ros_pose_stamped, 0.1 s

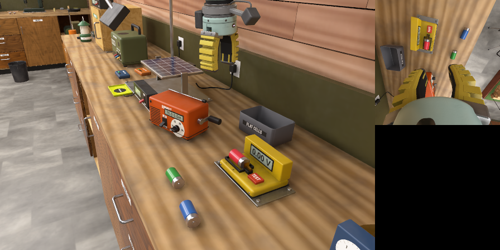R 468 -332 333, 6 3 -100, -71 -70 -7, 42. Camera 374 -957 499, 3 89 -46, 100 -4 0
pose: {position: {x: 0.4680, y: -0.3321, z: 0.3326}, orientation: {x: -0.921, y: 0.387, z: -0.021, w: 0.027}}
gripper: {position: 0.0424}

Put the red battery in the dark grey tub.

pose: {position: {x: 0.4965, y: -0.3191, z: 0.3326}, orientation: {x: -0.884, y: 0.466, z: -0.029, w: 0.032}}
gripper: {position: 0.0410}
